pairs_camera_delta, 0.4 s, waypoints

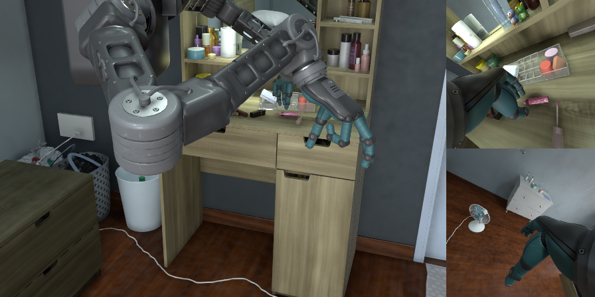R 213 4 956, 1 92 40, 77 25 -59, 96, tips 15 -12 123, 23 106 124, 6 106 125, -10 40 66. L 230 -168 1937, -1 91 40, 25 39 -89, 28, tips 15 -25 124, 24 -69 125, 6 -68 125, -10 -40 66. Base. Camera 1417, 0 -92 -40

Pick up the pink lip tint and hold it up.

R: position x=+0 y=+0 z=+0 thumb thumb_x=+0 thumb_y=+0 thumb_z=+0 index index_x=+0 index_y=+0 index_z=+0 middle middle_x=+0 middle_y=+0 middle_z=+0 ring ring_x=+0 ring_y=+0 ring_z=+0 | L: position x=+14 y=-3 z=+1 rotation rx=-0.2 ry=+20.8 rz=+9.1 grip=+1 thumb thumb_x=+0 thumb_y=+0 thumb_z=+0 index index_x=+0 index_y=+0 index_z=+0 middle middle_x=+0 middle_y=+0 middle_z=+0 ring ring_x=+0 ring_y=+0 ring_z=+0 | base forward=+0 left=+0 turn_left=+0.0
